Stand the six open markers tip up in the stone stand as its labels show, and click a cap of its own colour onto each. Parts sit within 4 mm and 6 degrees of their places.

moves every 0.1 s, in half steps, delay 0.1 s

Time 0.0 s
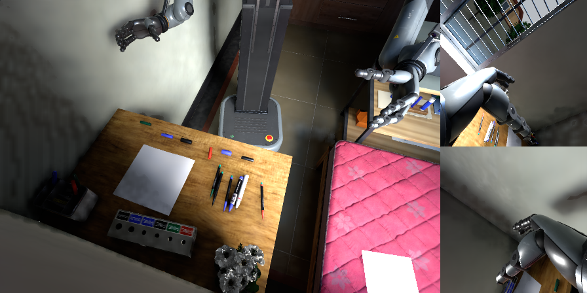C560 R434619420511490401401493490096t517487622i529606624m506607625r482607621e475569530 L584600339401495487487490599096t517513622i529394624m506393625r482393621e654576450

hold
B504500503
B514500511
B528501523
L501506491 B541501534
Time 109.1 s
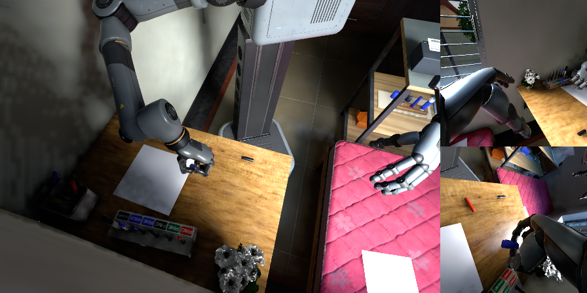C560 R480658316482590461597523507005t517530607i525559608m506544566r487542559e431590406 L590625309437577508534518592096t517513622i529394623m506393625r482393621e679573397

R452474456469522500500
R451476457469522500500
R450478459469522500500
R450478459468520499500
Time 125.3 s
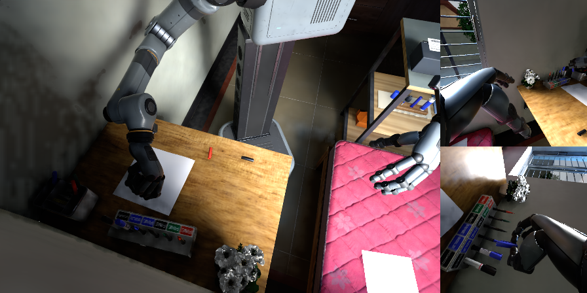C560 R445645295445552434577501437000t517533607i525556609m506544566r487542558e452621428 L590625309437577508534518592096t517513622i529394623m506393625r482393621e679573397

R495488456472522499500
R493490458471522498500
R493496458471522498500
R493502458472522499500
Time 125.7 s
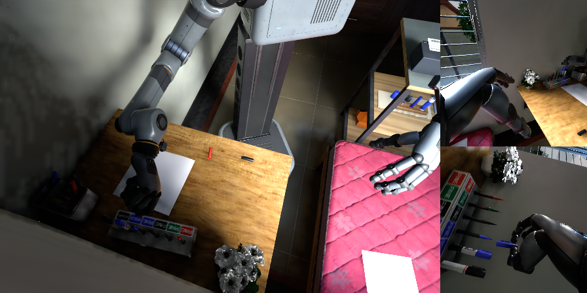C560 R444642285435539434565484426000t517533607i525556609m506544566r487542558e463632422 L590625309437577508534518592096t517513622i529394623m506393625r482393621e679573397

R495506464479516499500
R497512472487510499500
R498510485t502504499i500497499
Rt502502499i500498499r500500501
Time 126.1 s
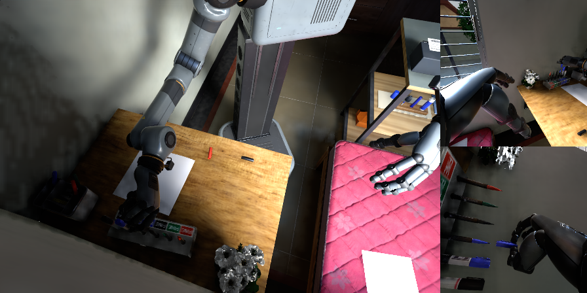C560 R443643278429531437557472423000t517533607i525556609m506544566r487542558e474639414 L591625309437577508534518592096t517513622i529394623m506393625r482393621e679573397

Rm500500501r500499502
Rt501503499m500500502
hold
hold
R496502502500500504500
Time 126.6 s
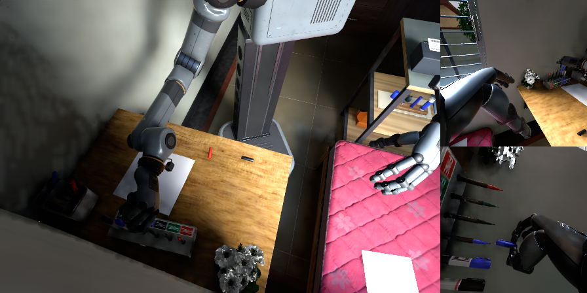C560 R442643278429531437557473423001t518533608i525556609m506544567r487541560e474639414 L591625309437577508534518592096t517513622i529394623m506393625r482393621e679573397

R497504505499500509500
R498506503
R499506502
R500508500
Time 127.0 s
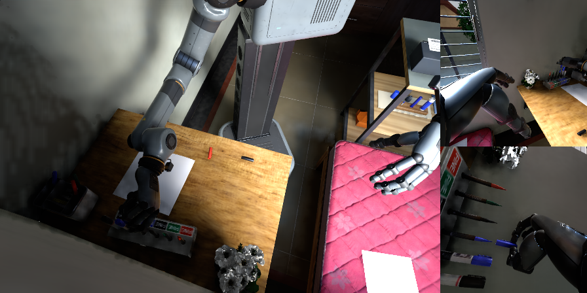C560 R442644279428528437558475423001t518533608i525556609m506544568r487541560e473638415 L590625309437577508534518592096t517513622i529394623m506393625r482393621e679573397

R500510500
R500514500
R500516500
R499518502
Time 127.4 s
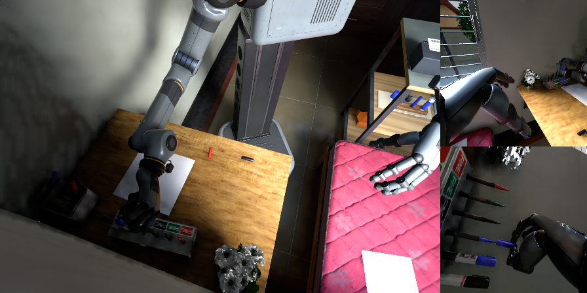C560 R442646279428528437558475423001t518533608i525556609m506544568r487541560e472638415 L590625309437577508534518592096t517513622i529394623m506393625r482393621e679573397

R500520500
R500524500
R500526500
R502520501
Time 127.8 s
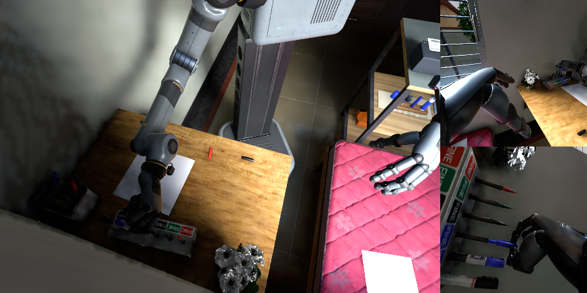C560 R442651279428528437558474423001t518533608i525556609m506544568r487541560e470637415 L590625309437577508534518592096t517513622i529394623m506393625r482393621e679573397

R499512502
hold
hold
hold
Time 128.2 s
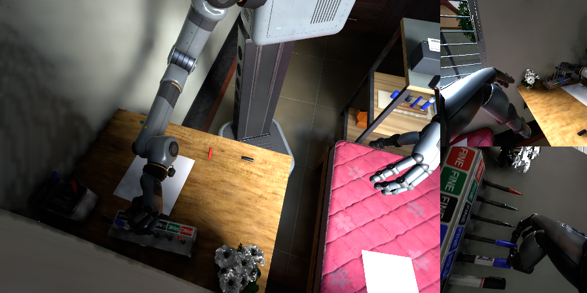C560 R442654279428528436558474423001t518533608i525556609m506544568r487541560e468636415 L590625309437577508534518592096t517513622i529394623m506393625r482393621e679573397

R500502500t500501500i500499500
Rt500499500i500499500
R500500500i500501500
R500496500t500498500i500502500
R500488500t500498500i500503500
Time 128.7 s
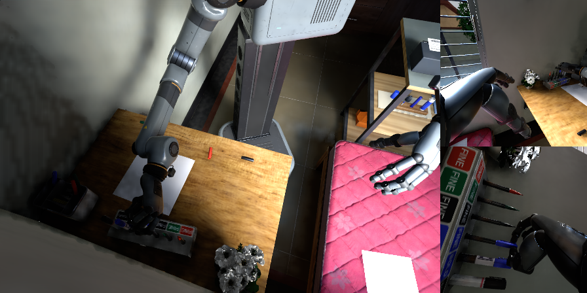C560 R442654279428528436558474423003t518531608i525557609m506544568r487541560e468636415 L590625309437577508534518592096t517513622i529394623m506393625r482393621e679573397

R501482498t500497500i500503500
R504476498i500504500m500500502r500500502
R506474494t500499500i500504500m500500504r500499504
R512484484m500500505r500499505
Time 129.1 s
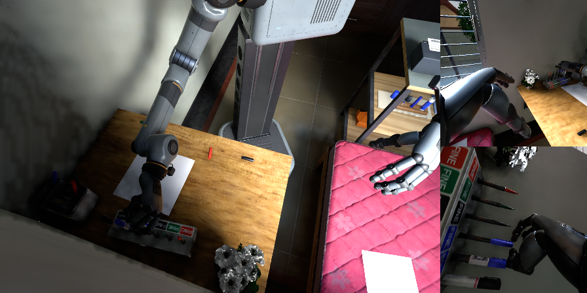C560 R442650279428528436558474423007t518529608i525561609m506544568r487541560e470637415 L590625309437577508534518592096t517513622i529394623m506393625r482393621e679573397

R518496478t500501500m500500505r500499504
R512510484r500500503
R504516493
R500522500
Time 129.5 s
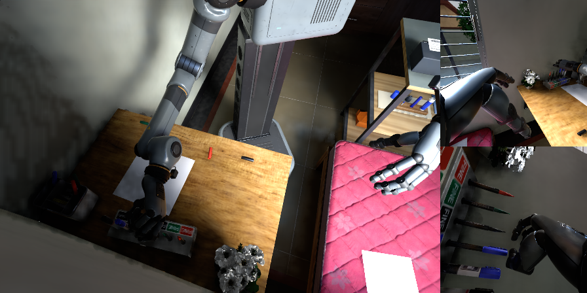C560 R445649275428528437558475423008t518529608i525563609m506544574r487540566e474639411 L591625309437577508534518592096t517513622i529394623m506393625r482393621e679573397

R498528503
R499534502t502499500
R500536500t504498501
R497530501
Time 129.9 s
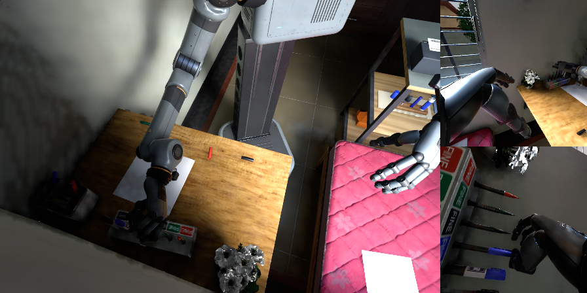C560 R445652275428527436558474423005t512532606i525563609m506544574r487540566e472638411 L591625309437577508534518592096t517513622i529394623m506393625r482393621e679573397

Rt509496502
R497526501t510496502
Rt512495502
hold
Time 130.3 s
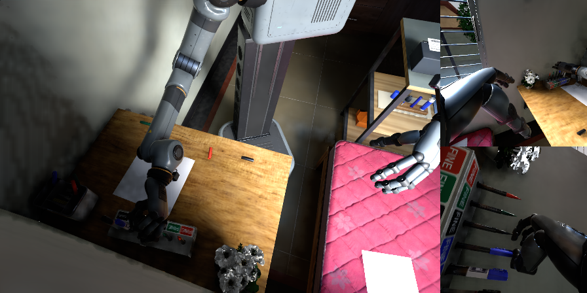C560 R445653275428526436558474423005t511532606i525563609m506544574r487540566e472638411 L591625310437577508534518592096t517513622i529394623m506393625r482393621e679573397

Rt513495503
R496526500t512495503
R494516498t513495503
R492504497t514495503
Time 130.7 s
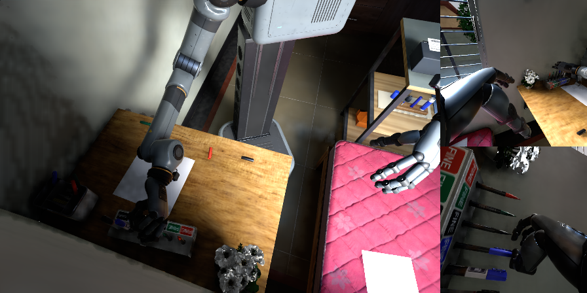C560 R445652275428526436559475423006t512531606i525563609m506544574r487540566e472638411 L591625310437577508534518592096t517513622i529394623m506393625r482393621e679573397

R493494496t514495503
R497490498t511496502e499498502
R500480500t507497501e502500504
R504472505t506497501
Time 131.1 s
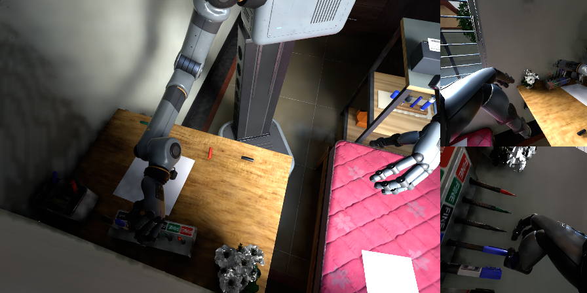C560 R444649275428528437558475423009t523528609i525563609m506544574r487540566e474639411 L591625309437577508534518592096t517513622i529394623m506393625r482393621e679573397

R512472510503494502500t499500500
R519482519511488505500t492503499
R523492524518482505500t490504499
R523498524525478506500t493501499i500501500
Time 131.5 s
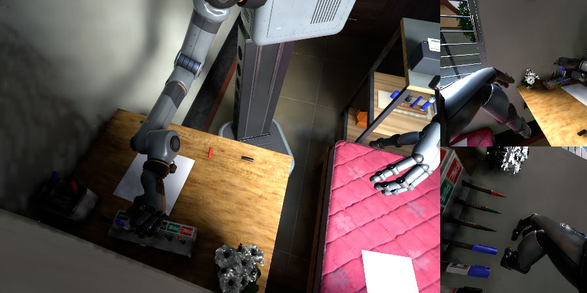C560 R447644277430529435562479424010t525527609i525563609m506544574r487540566e473639413 L591625309437577509534518592096t517513622i529394623m506393625r482393621e679573397

R522502526526476507500
R523504527527474505500t499499499e430452517
R526506526527474505500e433450512
R526508526527474505500
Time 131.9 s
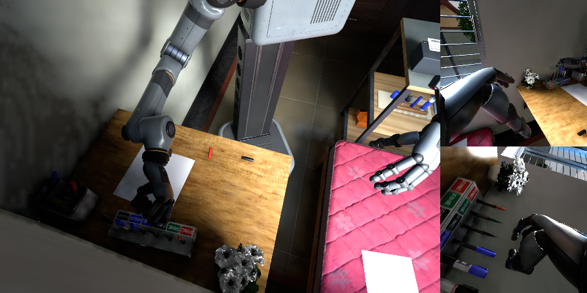C560 R452645283441539430575496434010t518528608i526564609m506544574r487540566e461631418 L590625309437577509534518592096t517513622i529394623m506393625r482393621e679573397

R526510526527474505500
R526510526527476505500
R531512526527476505500
R534514529528474504500
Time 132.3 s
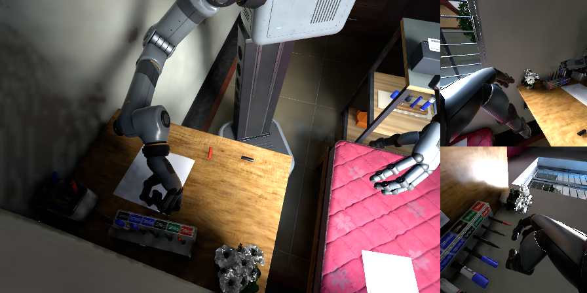C560 R459647288452551429586513451010t518528607i526564609m506544574r487540566e450622419 L590625309437577508534518592096t517513622i529394623m506393625r482393621e679573397

R535514531528474504500
R536514532528476504500
R540516535528476501500
R544518535529474499500
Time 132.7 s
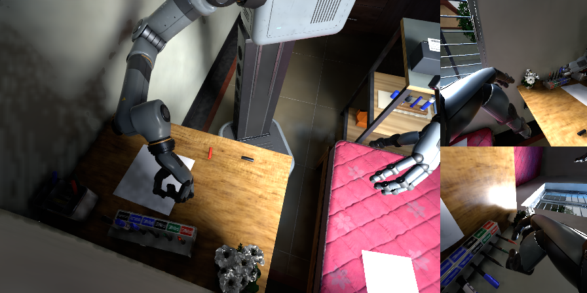C560 R467651296463564433593525472010t518528607i526564609m506544574r487540566e444615416 L590625309437577508534518592096t517513622i529394623m506393625r482393621e679573397

R547520537529474499500
R551520539527474498500
R555520540526474500500
R560522543527474498500
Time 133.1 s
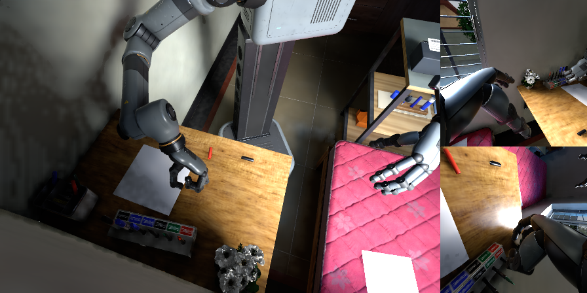C560 R478655304475577442596528496010t518528607i526564609m506544574r487540566e441612412 L590625309437577508534518592096t517513622i529394623m506393625r482393621e679573397

R564524545527474498500
R565524546526474500500
R567522545528474501500
R567522545527474503500
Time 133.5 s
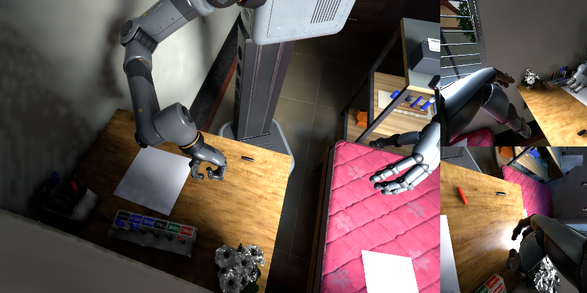C560 R492661315485588454594527521010t518528607i526564609m506544574r487540566e440610406 L590625309437577508534518592096t517513622i529394623m506393625r482393621e679573397

R566522542526474504500
R564522541527474505500
R564520538527474505500
R560520536526476507500
